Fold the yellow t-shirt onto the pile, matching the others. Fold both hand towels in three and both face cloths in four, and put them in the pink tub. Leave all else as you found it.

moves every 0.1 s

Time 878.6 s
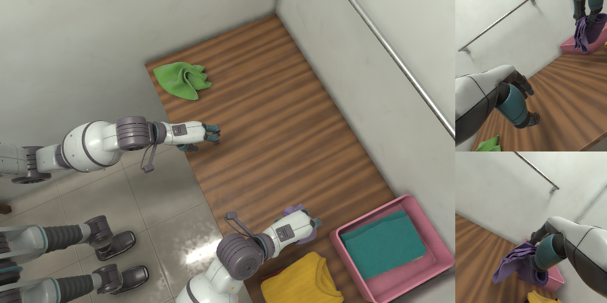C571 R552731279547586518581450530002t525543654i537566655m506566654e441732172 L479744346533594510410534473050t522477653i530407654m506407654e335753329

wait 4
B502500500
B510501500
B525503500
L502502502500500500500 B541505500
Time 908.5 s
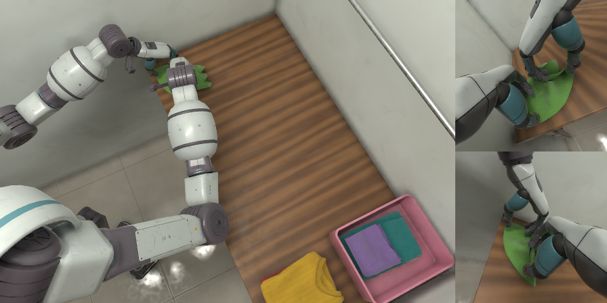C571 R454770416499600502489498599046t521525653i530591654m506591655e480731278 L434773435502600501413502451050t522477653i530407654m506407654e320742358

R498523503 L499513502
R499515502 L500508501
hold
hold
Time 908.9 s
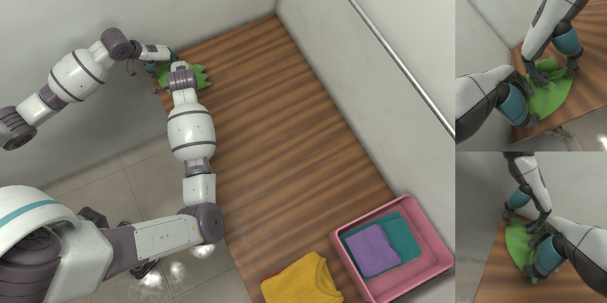C571 R454776417500600503489497599046t521525653i530591654m506591654e478733278 L434777436502600501413502451050t522477653i530407654m506407654e320743358

hold
R500500498506500500500 L500502500
R500499497513500501500 L500505501
R500501495517500502500 L500506500
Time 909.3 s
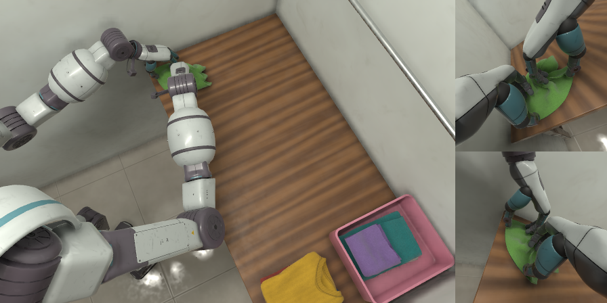C571 R454776417499600508489492599046t521525653i530591654m506591654e477734273 L434777436502600501413502451050t522477653i530407654m506407654e320743357

R501501495518500502500 L500505500
R501503495518500502500 L500504500
R500504495517500502500 L500504500
R501504497511500501500 L500504500
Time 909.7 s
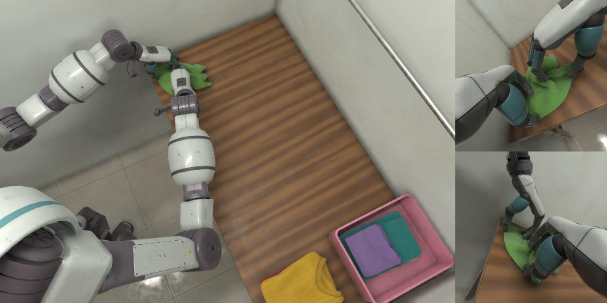C571 R454776416496594535490465593046t521525653i530592654m506591654e475738260 L434779436502600501413503451050t521477653i530407654m506407654e320743357

hold
Rt501499500 Li500500501
Lt500501501
Lt500498500i500501500m500501500
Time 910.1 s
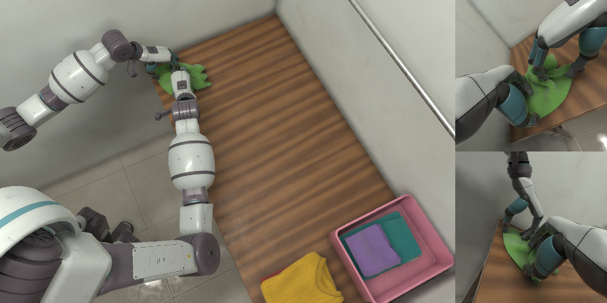C571 R454776415496592538490461592045t521526653i530592654m506591654e475738258 L434779436502600501413502451050t521477653i530407655m506407654e320743357

R500502500 L499503499t500495500i500504499m500504500
Rt500498501 L497504499i500506500
Rt500497501 L497503499m500504500
L497503499t500496500i500504500m500504500
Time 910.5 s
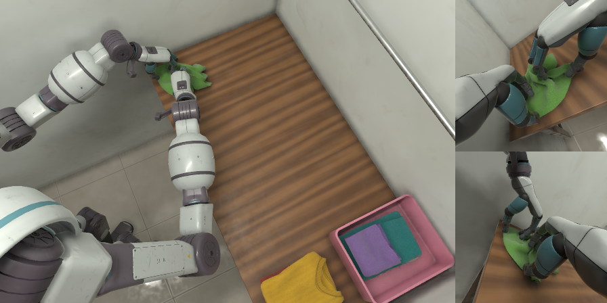C571 R454776415496592539490461592045t521526653i530592654m506591654e475738258 L433779436502600501413502451043t521474653i530411655m506410654e319743357

L497503499t500496500i500506499m500504500
Rt501496501 L497503499m500504500
L497503499500500499500t500497500i500504500m500504500
L497503498t500497500i500503500m500504500
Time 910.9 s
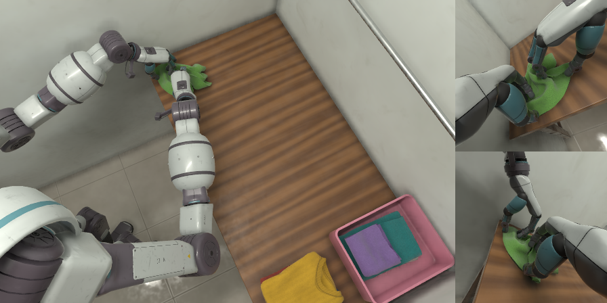C571 R454776415496592539490461592045t521526653i530592654m506591654e475738258 L432779435503600501413503451033t522470653i530417654m506416654e318743356

Rt501496500 L497503498t500497500i500503500m500504500
Rt500495500 L497503498501500500500t500497500i500504500m500504500
L497503499t500497500m500504500
L497503499500500499500i500504500m500504500
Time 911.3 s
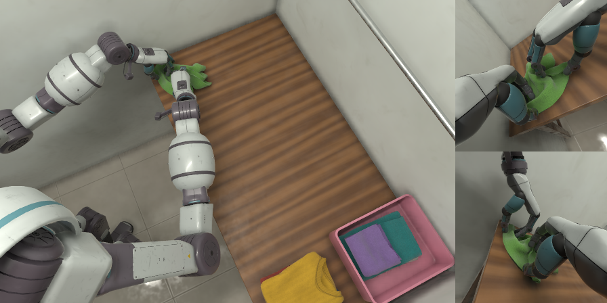C571 R454776415496592539490461592046t521526653i530592654m506591654e475738258 L431779434503600502413504451024t522465653i530421654m506420654e316744355

L497503499500500499500t500498500i500504500m500504500
L497503498i500504500m500504500
L497503498t500499501i500504500m500504500
Rt501495500 L497503498500500499500t500499501i500505500m500504500
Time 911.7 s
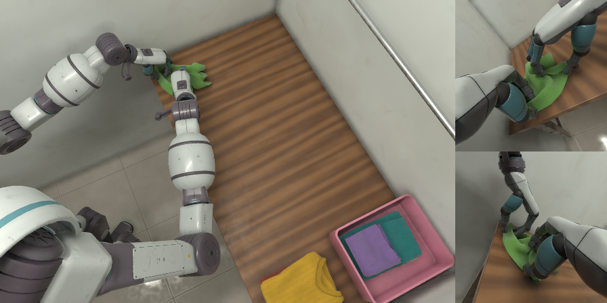C571 R454776416496592539490461592046t521525653i530592654m506591654e475738258 L430779434504600502413504451016t522461652i530425655m506425654e315744355

L497503498t500499501i500505500m500504500
L497504498500500500500t500498501i500505500m500505500
Rt500495501 L497504499t500498501i500505500m500505500
Rt500497501 L497504499t500497501i500506500m500505500
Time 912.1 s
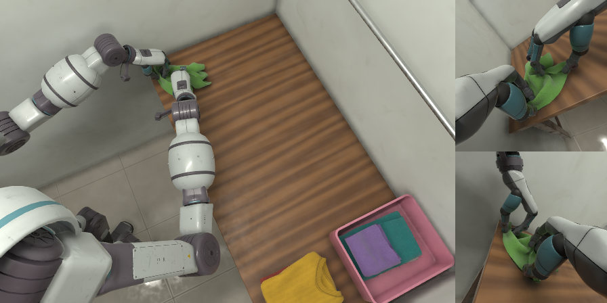C571 R454776416496592539490461592047t522524653i530592654m506591654e475738258 L429779433505600502413505451006t522456653i530430655m506430654e314744354

Rt500503500i499498500m500498500 Lt500496500i500506500m500505500
Rt500507499i499495500m500497499 Lt500496500i500507499m500505500
Rt500508499 Lt500495500i500503499m500506500
Rt500505500m500497500 Lt500499500m500506500
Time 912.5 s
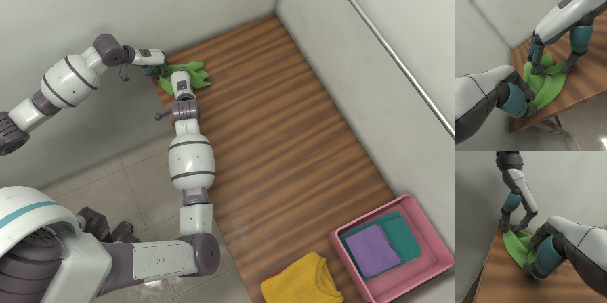C571 R454776415496592538490461592039t522529653i529588654m506589654e475738258 L429779433505600502413505451002t522455654i530432656m505434655e313744354

Rt500501500 Lt501487496i499513496m501505497
Lt502475490i499521492m501509494
Rm500498500 Lt504465485i498527489m501511493
Rt500498500m500499500
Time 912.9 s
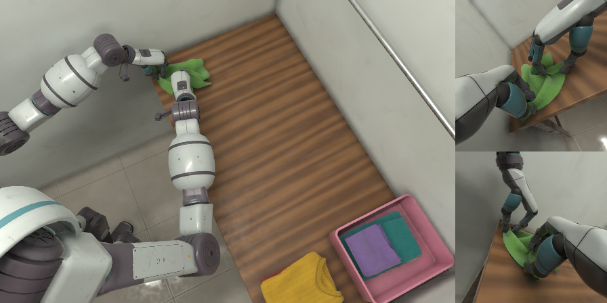C571 R454776415496592539490461592034t522532652i529587654m506587654e474739258 L428779433505600502413505451000t522454654i532435656m505436654e313744354

Rt500498501
hold
hold
Lm502510495
Rm500499500
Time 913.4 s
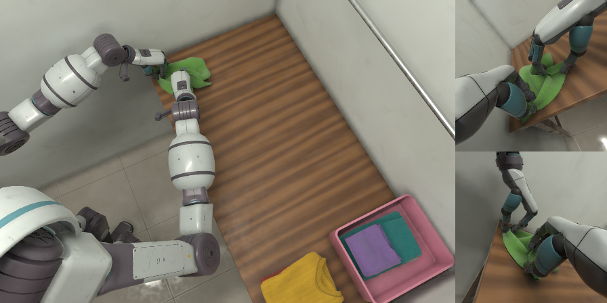C571 R454776415496592539490461592035t522531653i529587654m506586654e474739258 L428779433505600502413505451000t522454654i532435656m505437654e313744354

R499501498500502501500 L498504498
R499501495500504501500 L497503497500499501500
R498501493500506500500 L496503496
R499500493500507499500 L496502495500499500500
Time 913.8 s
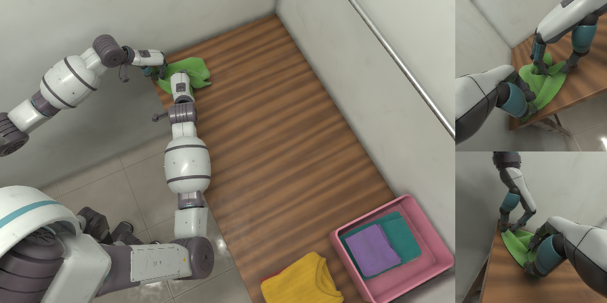C571 R453777413498592539496461592034t522532653i529587654m506585654e470741256 L428779432504600502413505450000t522454654i532435656m506437654e313745353

R498500493500507500500 L495502495500499500500
R498501492500507500500 L495501495
R499501492500508499500 L496500494500499501500
R498501491500508499500 L496500494499498501500
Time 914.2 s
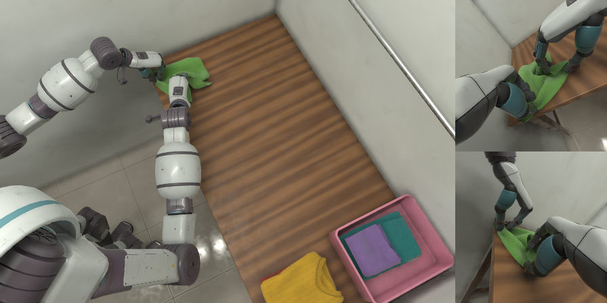C571 R453776410502592539506461592034t522531653i529587654m506585654e460746252 L426779430504600502414505449000t522454654i532435656m506437654e311745351

R498500491500508499500 L496500495
R498501491500508500500 L495499495500499500500
R497501491500507500500 L496499495500499500500
R498501491500507499500 L496499495
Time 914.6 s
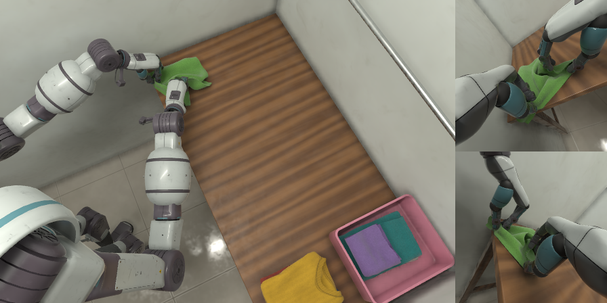C571 R453776406506592539515461591034t522531653i529587654m506585654e449750248 L424778428504600502415504447000t522454654i532435656m506437654e309746349

R498500492500507499500 L496499495500499501500
R499501492500507499500 L496499496500498501500
R498501492500507500500 L497499496
R498501493500506500500 L497499496
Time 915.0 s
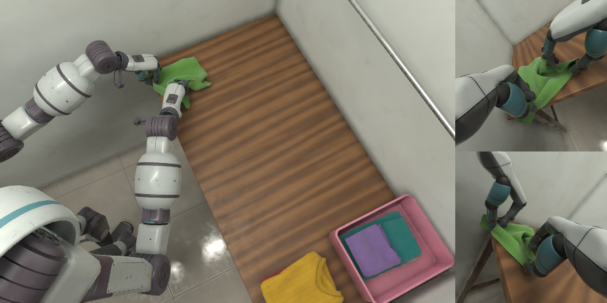C571 R452776403510592538524461589034t522531653i529587654m506585654e438753246 L422777426503600502416504446000t522454654i532435656m506437654e308746347

R499501495500504499500 L497500497
hold
hold
hold
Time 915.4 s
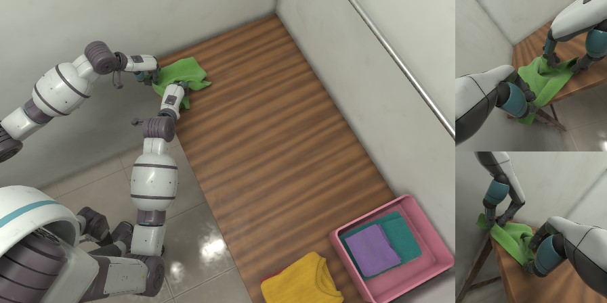C571 R452776402511592538526460588034t522531653i529587654m506585654e434754245 L422777426503600502416504446000t522454654i532435656m506437654e308747347

hold
hold
R499501498506501498500t499502500i500498500m500499500e500499489 L500500500
R498501496512502496500t500511498i500492499m500496499e495499479
R497502493515503496500t501522494i500485497m500492498e488500476
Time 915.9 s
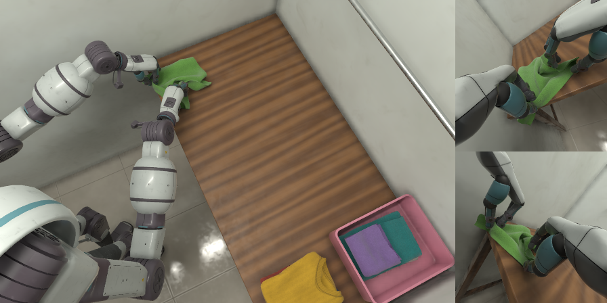C571 R452776401514588545526453584029t522534653i529584654m506584654e433753241 L422777426503600502416503446000t522454654i532435656m506437654e308746347

R496501493514502496500t502528491i500481495m500489497e480501479
R496502495511502496500t502522492i500485495m500491497e475502485
R497502496507502497500t498484505i501509503m500503502e474502492
R499503497502502499500t498483507i500507504m500503503
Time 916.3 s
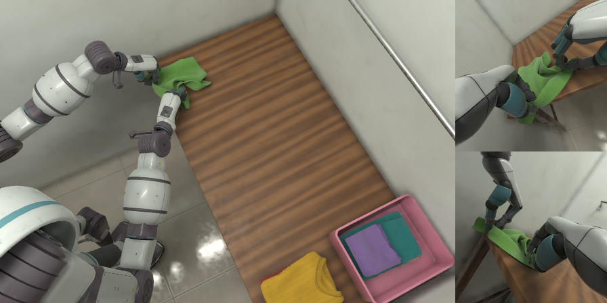C571 R451776399520580557526439575000t523554648i530571651m506574651e425754235 L422777425503600502416504446000t522454654i532435656m506437654e308747347

R499502498497503501500t498488506i500505503m500501503
R500501500493503503500t500501502i500498501m500497501e513499506
R500502500491502503500i500495500m500495500e527498507
Rt500504499i500498499m500499499
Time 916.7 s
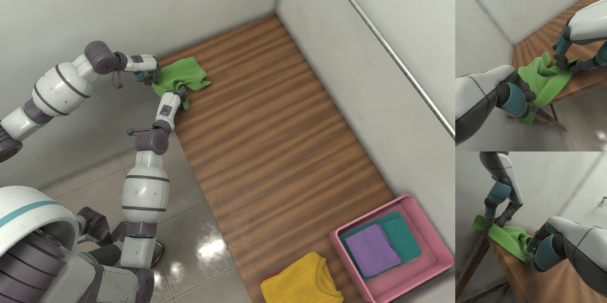C571 R451777399520584550531446578011t522544653i530575655m506575655e428754236 L422777426503600502416504446000t522454654i532435656m506437654e308746347

R500502500498500501500t501515495i500491497m500495498
Rt502522492i500487495m500493497
Rt502516494i500490497m500494498
Rt501508497i500494498m500498499
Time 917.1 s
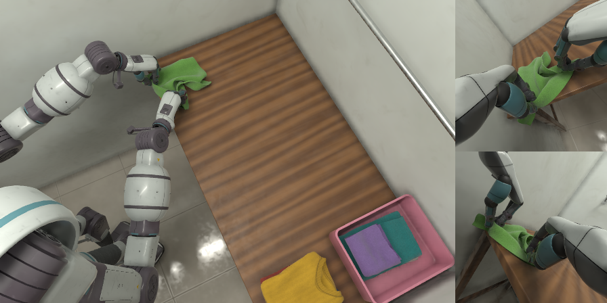C571 R451778399519585549531448579000t522556650i530569652m506569652e430754237 L422777425503600502416503446000t522454654i532435656m506437654e308747347

Rt501504499i499496499m500501501
R500500501497502501500t501500500i500498499m500502501e504500505
R501500503492505504500t500498501i500499500m500502501e513499515
R502500505488508506500t500497501i500500501m500502501e514500523
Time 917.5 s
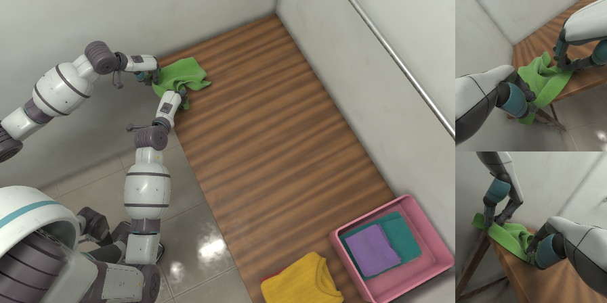C571 R451778399519588544535452581000t522554650i530570653m506570653e432754239 L422777425503600502416503446000t522454654i532435656m506437654e308747347

R503501505486508506500t500490503i500503502m500503502e511500528
R500501503489506505500e509500523
R500499502494503502500t500492502
Rt500495501
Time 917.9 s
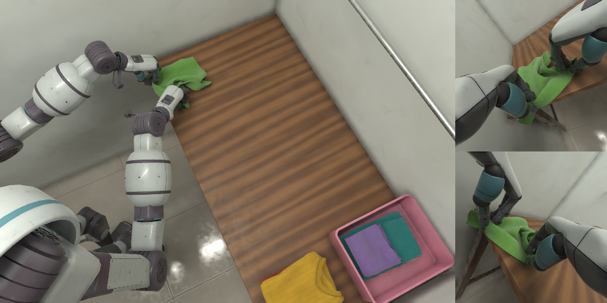C571 R452778400516594529545467583005t522547653i530572655m506572654e436754248 L422777426503600502416503446000t522454654i532435656m506437654e308747347

Rt499495501
hold
Rt499494501i500501500m500501500
R502501502496500502500t500490501i500505500m500505500
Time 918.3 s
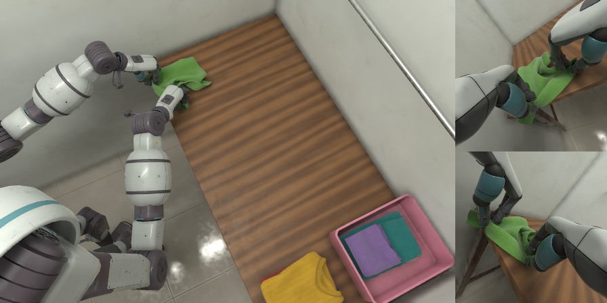C571 R452778400516595528545468583008t521545653i530573655m506573655e436754248 L422777425503600502416503446000t522454654i532435656m506437654e308747347

R503501504492500504500t500485501i500508500m500508500
R503501505492501505500t500480500i500510500m500510500e513497518
R502501504494502504500t500478499i500511500m500511500e514496514
R502501503496503502500t500476499i500511500m500511500e514496511
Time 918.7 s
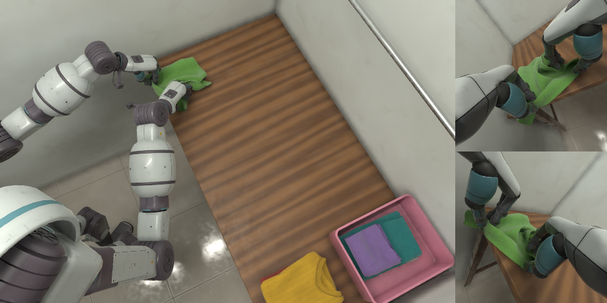C571 R453778401510598519548479585036t522528652i530585655m506585654e441752255 L422777426503600502416503446000t522454654i532435656m506437654e308747347

R502501503497502502500t500475499i500511500m500511500
R502502503497502502500t500477499i500511500m500511500e506498509
R502502503497502501500t499477499i500511500m500511500
R503502503498503501500t499479499i500511500m500511500
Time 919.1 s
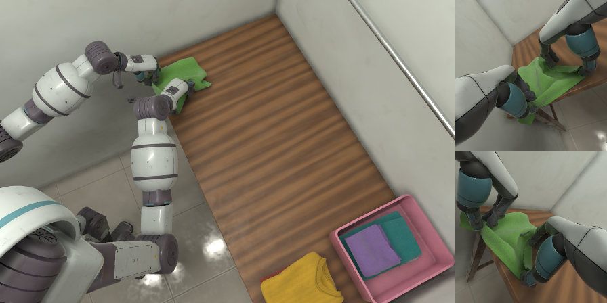C571 R453778402509599514552484584073t522506651i530599655m506599655e444751259 L422777425503600502416503446000t522454654i532435656m506437654e308747347

R503503503498503501500i500509500m500509500
R502503503
R502503502499500500500t499501502i500496500m500497500
R502502502t499516503i500488499m500492499
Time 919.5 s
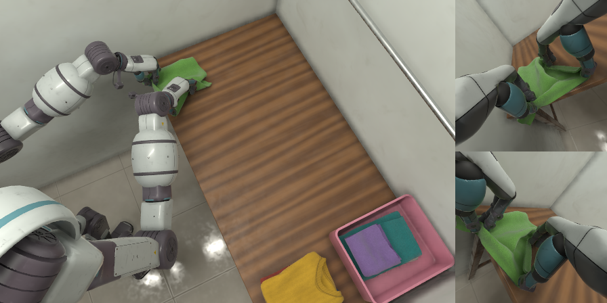C571 R454778404507599511554487583084t523498652i530602655m506603654e443751263 L422777425503600502416503446000t522454654i532435656m506437654e308747347

R503502503499500500500t500529502i500482498m500489499
R503503503t500535499i500481497m500489498
R503503504500500500500t501523498i500488498m500491499
R503501503t500510498i500492500m500490500e509497502
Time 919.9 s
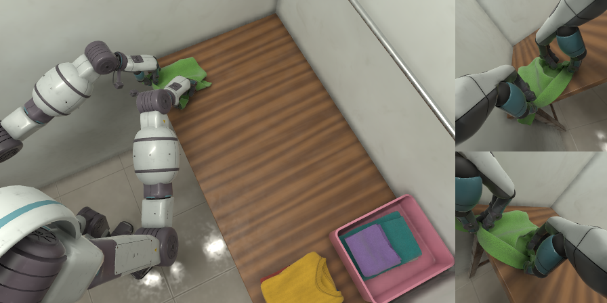C571 R455778405506599509554489584037t522530652i530583652m506591653e443751265 L422777426503600502416503446000t522454654i532435656m506437654e308747347

R503500503500500500500t500500499i500496501m500491501e514496503
R503500503499500501500t499497500m500493500e511496504
R501500503t499497501i500498501m500495501
R502499503t499497501m500496500
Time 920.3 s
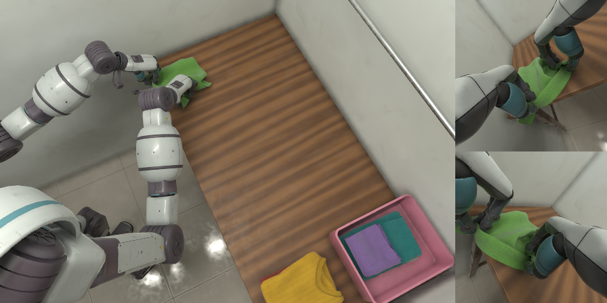C571 R456778406505599508554490584031t522530652i530579653m506582653e448749266 L422777426503600502416504446000t522454654i532435656m506437654e308746347

R502501503
R502500503499500500500i500499500m500497500e507498504
R502500503e511496504
Re509497502
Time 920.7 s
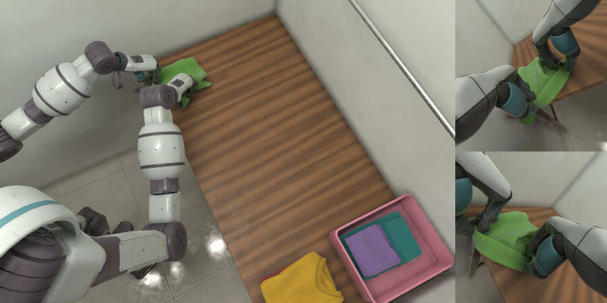C571 R457778407506600507554491584030t522528653i530577654m506578654e450749268 L422777426503600502416503446000t522454654i532435656m506437654e308747347

hold
Ri500500501
hold
R500500500500499501500
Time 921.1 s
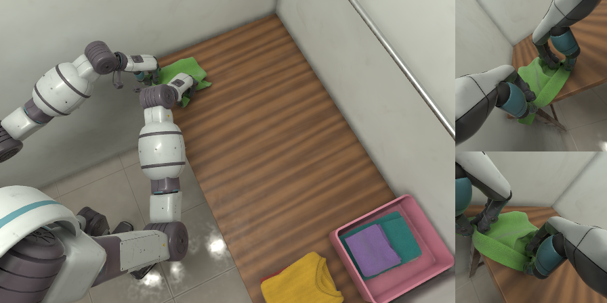C571 R457778407505600507554491584030t522528653i530577655m506578654e451748268 L422777425503600502416504446000t522454654i532435656m506437654e308747347

R500496500499498501500i500502500m500501500
R502491500498496501500t500502501i500505500m500505501
R502488499498495502500t500503501i500507500m500507501
R504488498498494502500i500506500m500506500
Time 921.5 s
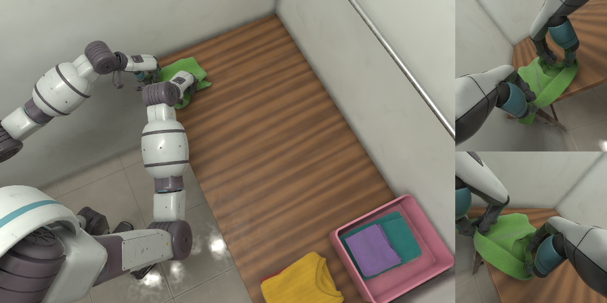C571 R457774407503600505549494587033t522530653i530583655m506584655e454747269 L422777426503600502416504446000t522454654i532435656m506437654e308747347

R506488497500494501500
R508486495501495500500
R509486492501496500500
R511487491501496500500
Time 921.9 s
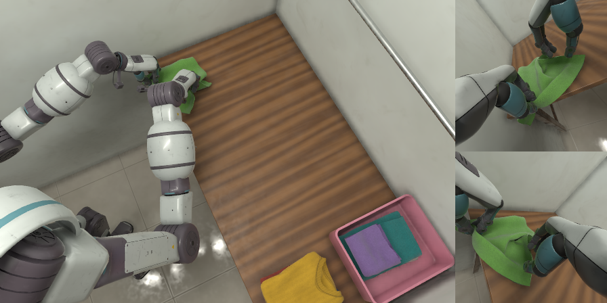C571 R461769404503600507543493590034t522531654i530585655m506585654e459745267 L422777426503600502416504446000t522454654i532435656m506437654e308747347

R512489490501496500500
R512490491501496500500
R508494494
R503498498500499500500
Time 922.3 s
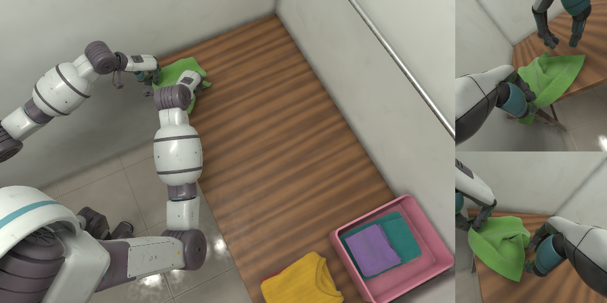C571 R464765401503600508538492592034t522531654i530585655m506585654e465743262 L422777425503600502416504446000t522454654i532435656m506437654e308747347

hold
hold
R495503501t500499500i500501500m500501500
R491505501499499500500t500496500i500504500m500504500
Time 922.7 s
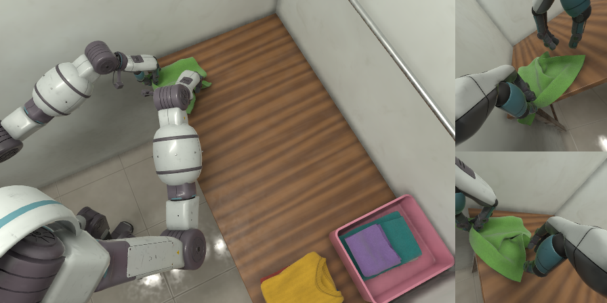C571 R464766402503600508538492592034t522531654i530585655m506586654e464744263 L422777426503600502416503446000t522454654i532435656m506437654e308747347

R488508502498498501500t500492500i500508500m500508500
R488508502498498501500
R489510502498498501500
R490510502498498501500
